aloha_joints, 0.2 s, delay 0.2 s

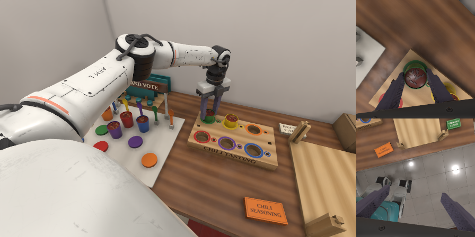R joints 156 55 -113 114 -44 106 -122, 299 -251 386, 0 0 -100, 0 -100 0, 128. L joints 94 29 -112 48 -73 78 -95, 616 314 68, -1 0 -100, 94 -35 -1, 53. Torso joints 371. Base. Head 43 42. Camera 131 56 526, 54 50 -67, 68 -74 0
[1.638, 0.509, -1.962, 0.829, -1.276, 1.356, -1.653, 0.41, 2.717, 0.958, -1.965, 1.983, -0.766, 1.850, -2.131, 1.00, 0.371, 0.000, 0.000, 0.000, 0.743, 0.740]

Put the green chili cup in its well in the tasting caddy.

[1.637, 0.509, -1.962, 0.830, -1.276, 1.355, -1.653, 0.54, 2.717, 0.957, -1.965, 1.983, -0.766, 1.850, -2.131, 1.00, 0.371, 0.000, 0.000, 0.000, 0.743, 0.740]
